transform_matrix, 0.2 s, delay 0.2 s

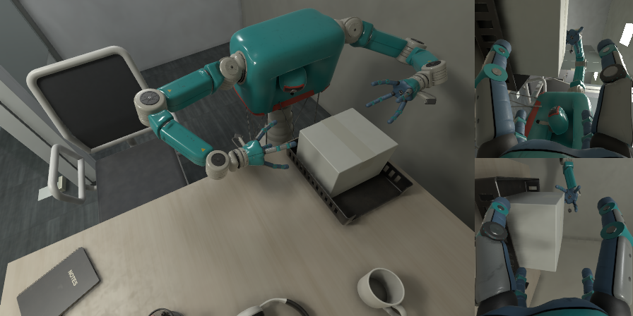R 410 -253 180, -1 99 -17, 71 13 69, 126, tips 0 -73 123, 73 0 123, 0 73 123, -72 0 124. L 415 155 175, 0 -98 -17, 71 -12 69, 126, tips 0 73 123, 72 0 123, 0 -73 123, -73 0 123. Camera 821 -519 753, -59 17 -79, 41 90 -11
right matrix: -0.706 0.708 -0.013 0.410 0.111 0.129 0.985 -0.253 0.699 0.694 -0.170 0.180; gripper: 0.126; thumb: 0.000 -0.073 0.123; index: 0.073 0.000 0.123; middle: 0.000 0.073 0.123; ring: -0.072 0.000 0.124
left matrix: 0.703 0.711 0.004 0.415 0.126 -0.119 -0.985 0.155 -0.700 0.693 -0.173 0.175; gripper: 0.126; thumb: 0.000 0.073 0.123; index: 0.072 0.000 0.123; middle: 0.000 -0.073 0.123; ring: -0.073 0.000 0.123

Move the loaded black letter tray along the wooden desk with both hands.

done
